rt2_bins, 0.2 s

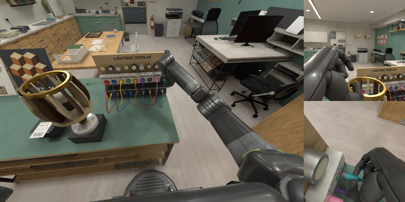R 645 -149 165, 42 37 -83, -2 -91 -42, 1, tips 17 34 106, 19 56 108, 6 46 62, -11 43 55, -22 42 50. L 287 416 473, 50 -71 -49, -78 -13 -61, 15, tips 17 -26 106, 17 -68 108, 6 -43 74, -10 -41 65, -21 -39 59. Base. Head -6 47. Camera 72 -6 605, 68 -7 -73, -10 -100 0

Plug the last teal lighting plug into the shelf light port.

0 132 128 128 128 128 128 255 128 128 128 128 128 128 128 128 128 128 128 128 128 128 128 128 128 128 128 128 128 215 128 128 128 128 128 128 128 128 128 128 128 128 128 128 128 128 128 128 128 128
